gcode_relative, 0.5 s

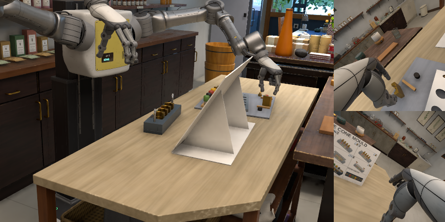R 561 -450 1144, 0 0 -100, 100 0 0, 104, tips 9 -10 133, 25 112 135, 6 113 135, -11 113 131. L 728 359 921, 0 0 -100, -99 12 0, 28, tips 14 -20 134, 16 -82 136, 7 -47 80, -11 -43 71. Base. Camera 1300 -1254 1337, -54 78 -31, 81 58 4

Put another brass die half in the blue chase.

T2 G91 G1 X0.6 Y-1.6 Z-23.9 A0.0 B0.0 C0.0 S28.3
